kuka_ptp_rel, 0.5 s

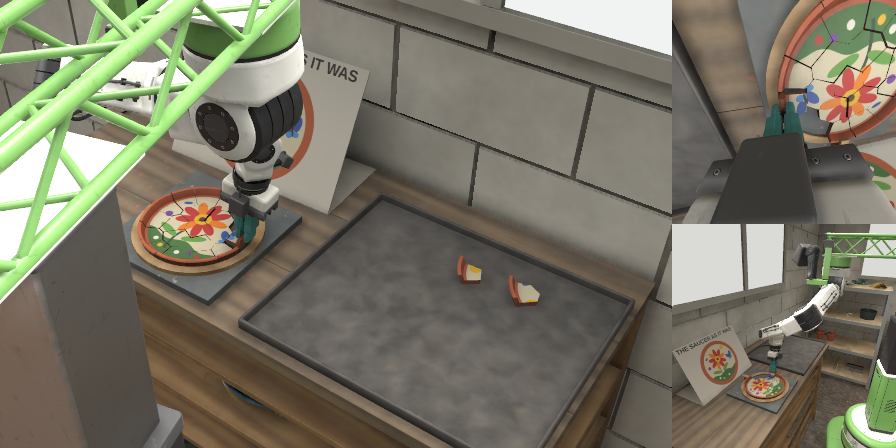R joints -79 80 125 112 -56 -68 142, 622 172 911, 3 16 -99, 14 98 16, 7. Torso joints 594. Base. Camera -504 -438 1970, 72 27 -63, 36 -93 1

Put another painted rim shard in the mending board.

PTP_REL {A1 1.52, A2 -1.10, A3 1.19, A4 -0.10, A5 3.88, A6 -2.04, A7 -3.20}
GRIP(0.0)
